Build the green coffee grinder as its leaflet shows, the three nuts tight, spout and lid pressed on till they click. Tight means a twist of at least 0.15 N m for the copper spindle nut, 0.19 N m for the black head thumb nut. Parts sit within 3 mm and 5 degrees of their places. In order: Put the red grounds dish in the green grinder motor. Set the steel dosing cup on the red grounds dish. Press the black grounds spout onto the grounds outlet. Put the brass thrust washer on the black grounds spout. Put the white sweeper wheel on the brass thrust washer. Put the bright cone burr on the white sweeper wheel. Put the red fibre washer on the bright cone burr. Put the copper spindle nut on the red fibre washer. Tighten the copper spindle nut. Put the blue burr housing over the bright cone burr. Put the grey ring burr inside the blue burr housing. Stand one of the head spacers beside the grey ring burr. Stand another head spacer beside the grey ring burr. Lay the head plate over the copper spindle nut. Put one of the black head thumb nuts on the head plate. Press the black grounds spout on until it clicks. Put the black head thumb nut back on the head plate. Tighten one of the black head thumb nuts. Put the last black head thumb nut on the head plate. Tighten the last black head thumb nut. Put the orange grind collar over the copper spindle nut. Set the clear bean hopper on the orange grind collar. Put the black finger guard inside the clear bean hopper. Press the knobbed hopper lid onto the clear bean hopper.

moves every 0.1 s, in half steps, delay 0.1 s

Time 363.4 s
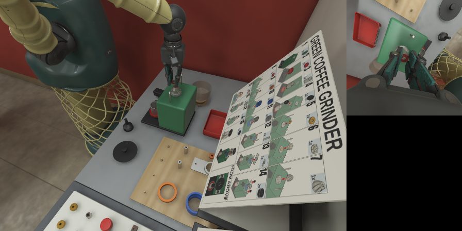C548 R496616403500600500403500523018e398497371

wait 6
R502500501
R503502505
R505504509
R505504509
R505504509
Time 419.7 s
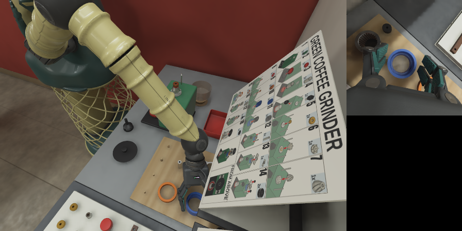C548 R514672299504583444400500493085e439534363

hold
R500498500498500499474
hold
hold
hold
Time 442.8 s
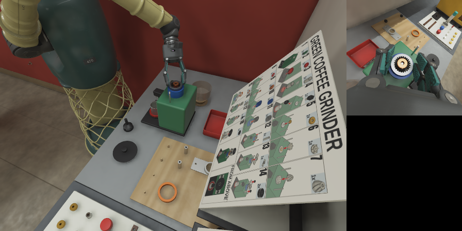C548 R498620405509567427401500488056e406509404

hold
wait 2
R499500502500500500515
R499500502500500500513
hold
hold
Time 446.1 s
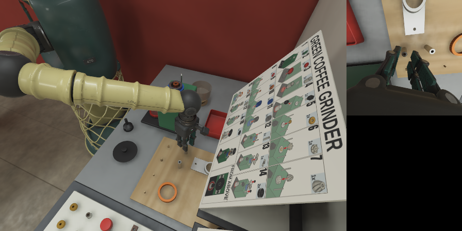C548 R507663356500600500428500430028e393569347

R499500502
hold
R502502501
R503514500e501512498
R503528500e504520498
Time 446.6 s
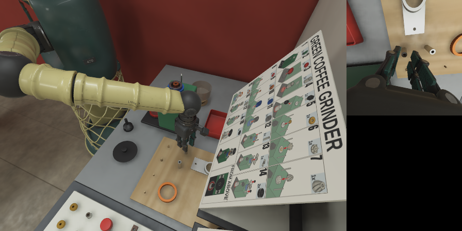C548 R508664356500600500428500430028e393570347

R503534500e506520499
R503530500e506518499
R501526498e501516498
R500522500
hold
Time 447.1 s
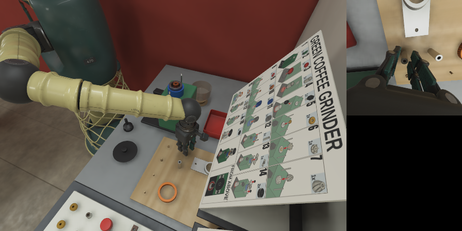C548 R508672356500600500428500430028e395575347

hold
R500498500500498500472
hold
hold
hold
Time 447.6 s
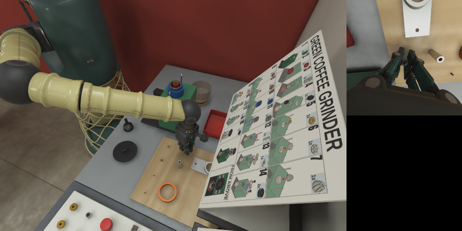C548 R508672356500600500429500430010e395575347

hold
hold
R500486500
R500470500
R500462503500498500500
R498462506500494500500e493482499
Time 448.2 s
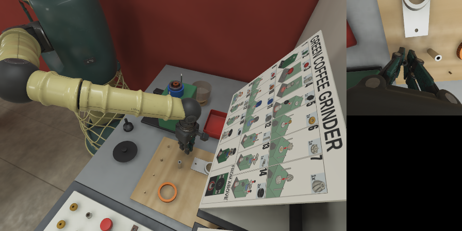C548 R508668356500600500429500430009e394571347

R494450511500486500500e485478496
R491434518500478500500e481466498
R487416526500480500500e479454501
R483410530500486500500e478448502
R481406533502488501500e476446504
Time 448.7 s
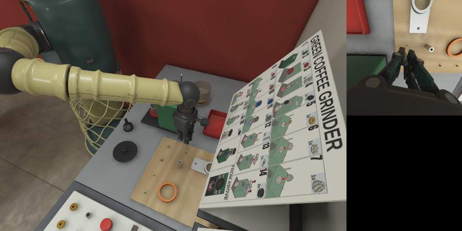C548 R506651360501600500440500420009e389561347

R479408539502492501500e479448507
R481412546502494501500e480448509
R483414550e483450512
R482416555500496503500e482450513
R479416555499492502500e486452514
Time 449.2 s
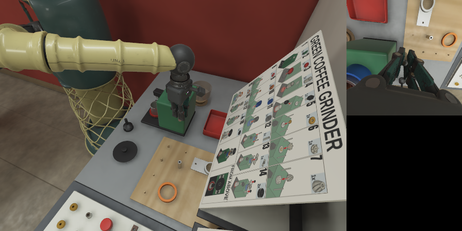C548 R500626372501600500445500416009e383547350

R480422553500486500500e484458513
R481426549502482501500e486464512
R483440540502482501500
R488460531502484501500
R492486519502490501500
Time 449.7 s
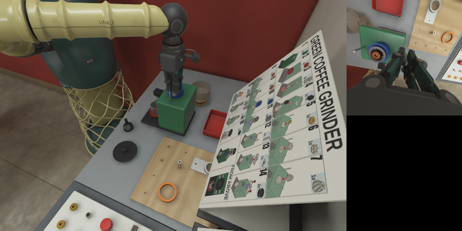C548 R495608385500600500458500409009e380537353

R497506507
R499512502500498500500
hold
hold
R500498503
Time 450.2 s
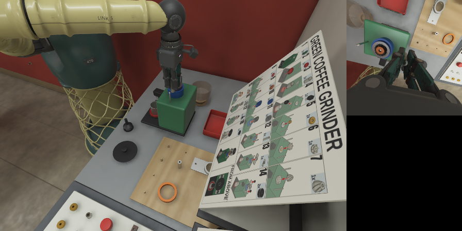C548 R495608387500600500461500408009e380537353

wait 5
R500500500
hold
R499500502
R496502505
R494502508
R492502509
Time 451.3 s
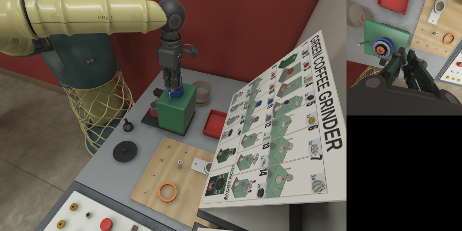C548 R494608387500600500461500408009e379537353

R494502508e495504496
R492502507e497506495
R492504507
R494504508
R494504508
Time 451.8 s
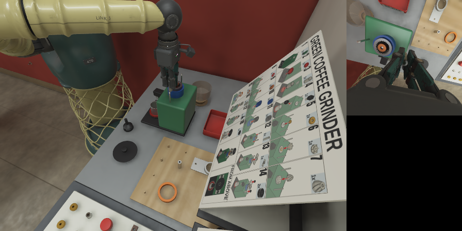C548 R492609389500600500461500408009e378537352

R496506505
R497510503
R499512502
R500510500
R502510501
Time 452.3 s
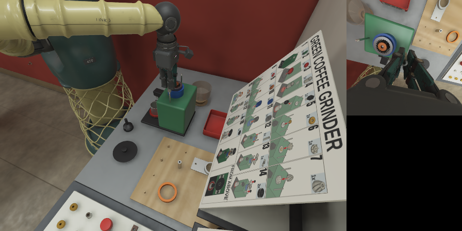C548 R491611390500600500461500408009e378538352

R502510501
R500510500
R499510502
R499510502
R500510500e501510496
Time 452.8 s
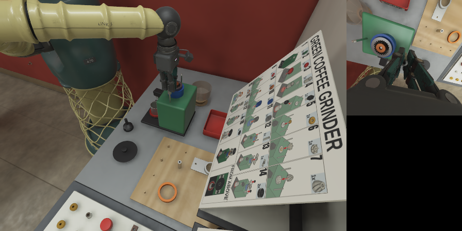C548 R491614390500600500461500408009e379538352

R500510500e502512494
R500510500
R500510500
R502512501
R500512500
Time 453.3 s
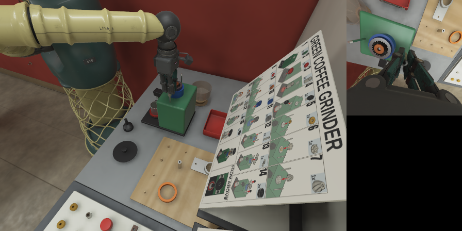C548 R491617390500600500461500408009e379540351

R500510500
R500510500
R500510500
R500510500
R500510500
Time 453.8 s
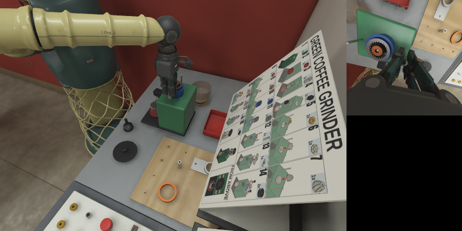C548 R491620390500600500461500408009e380541350

R500510500
R500510500
R500510500
R500510500e503510497
R500510500e503510497
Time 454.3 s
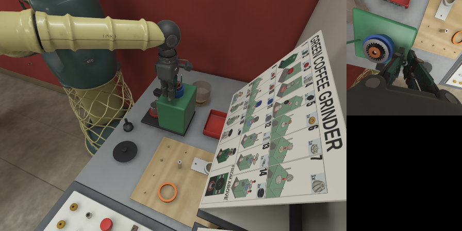C548 R491623390500600500461500408009e380543350

R500510500e503508497
R500510500
R500510500
R500510500
R500508500
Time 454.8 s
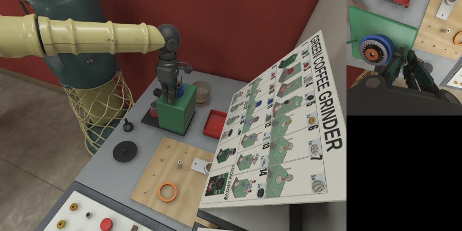C548 R491626390500600500461500408009e381544349

R500506500
R500504500
R500506500
R500508500
R500500500
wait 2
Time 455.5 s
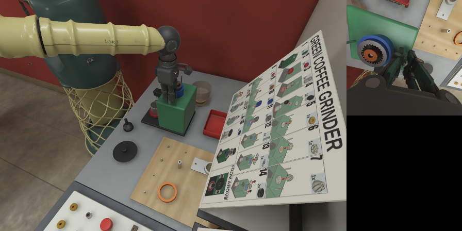C548 R491627390500600500461500408009e381544350

hold
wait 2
R500500500500500500515
R500500500500500500513
hold
hold
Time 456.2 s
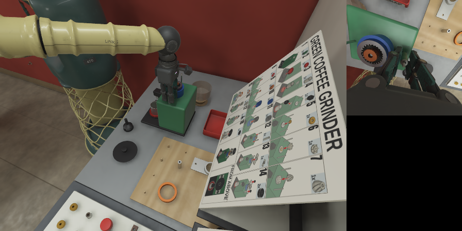C548 R491627390500600500461500408024e381544349

hold
hold
hold
hold
R500482503
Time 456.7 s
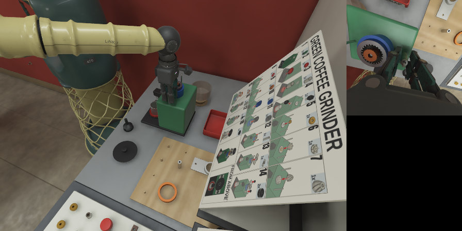C548 R491627390500600500461500408022e381544349

R500462503
R499442502e491476508
R496436499e488478506
R498448480500494500500e484486500
R501466460500490500500e487498494
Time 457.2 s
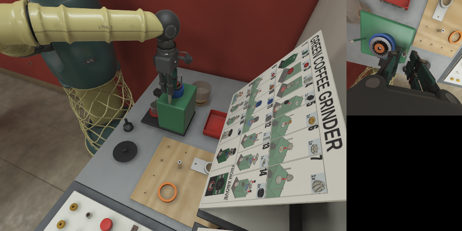C548 R491613389500600500463500407022e378539351

R511488435500490500500e493516487
R522508415500492500500e504528485
R526534410500492500500e508538483
R522550415500492500505e508542483
R518566427499490502500e511550483
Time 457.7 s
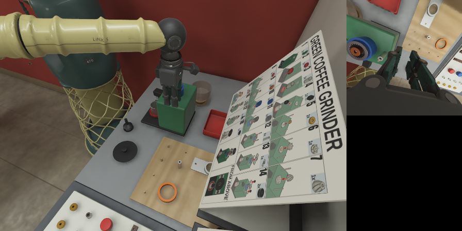C548 R496618367500600501471501404024e378547347

R513576436498490499500e511550483
R513584442498490499500e508552483
R511584442498490499500e510552485
R509584443498490499500e507554485
R508584445498490499500e510554488
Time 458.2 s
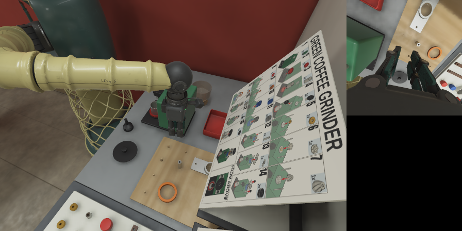C548 R499639351500600501480501402027e381561342

R507584447498488499500e512556489
R508578452498488499500e509550492
R504568463498492499500e508542493
R503556474498494499500e507534495
R501540486498496499500e503522497
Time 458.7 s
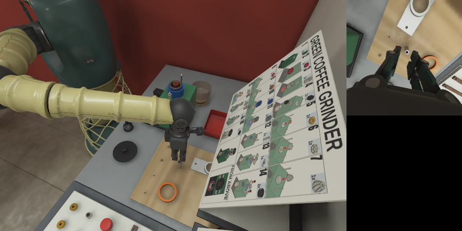C548 R500659339500600501489501401027e383574340

R501526496e501514498
R500512500
R500504503
hold
hold
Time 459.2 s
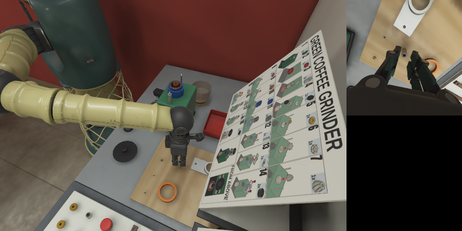C548 R500663339500600500490500401027e383576340

R500514500
R501528498500498500500
R503534500
R502530501
R500526500e504520498
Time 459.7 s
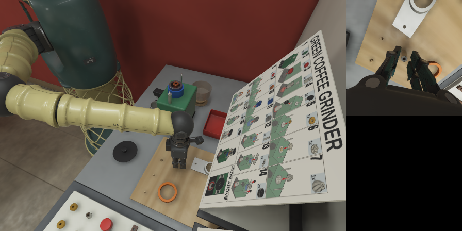C548 R501669338500600500490500400027e385579340

R500520500
R500514500
hold
hold
R500498500500500500473
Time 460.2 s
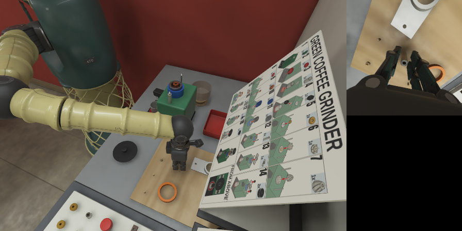C548 R501672338500600500490500400027e385582340

hold
hold
hold
hold
hold
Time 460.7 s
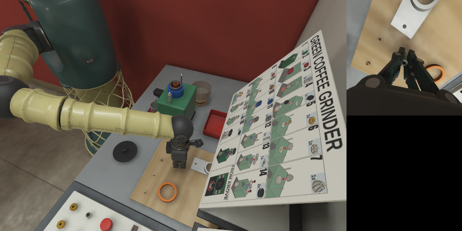C548 R501672338500600500490500400009e385582340

R499484502
R500468503
R502460507500502500500
R506458518e503478505
R514446534499504502500e507470511
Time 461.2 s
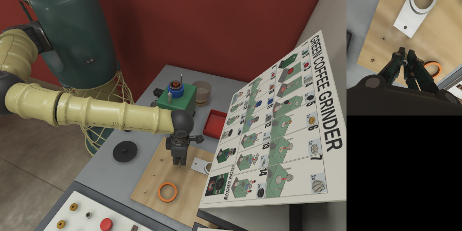C548 R501664340500600500490500401009e385577341

R518432551500508500500e512462514
R521424563500508500500e518456519
R521420566500508500500e518454522
R522422569502508501500e521456525
R521422573502508501500e522454528
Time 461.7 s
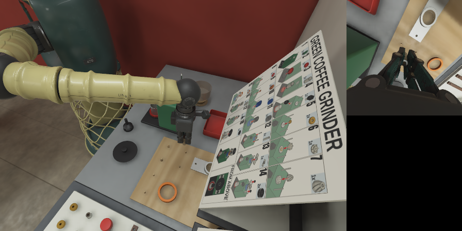C548 R507644356500600500482500402009e389565346

R521422573500508500500e520452529
R520424575500508500500e522456530
R516426577502508501500e521454532
R512432581502508501500e519458531
R505436586500508500500e515458530
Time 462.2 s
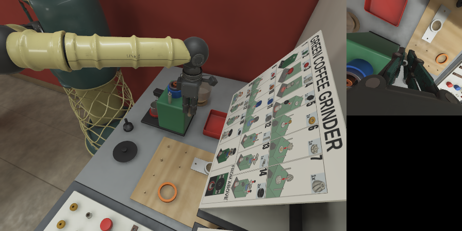C548 R512624377500600500475500403009e394552354

R498442588500508500500e510456529
R492446593502508501500e507456529
R489450594502510501500e507458529
R486458594500510500500e507462529
R487462592502510501500e509464530
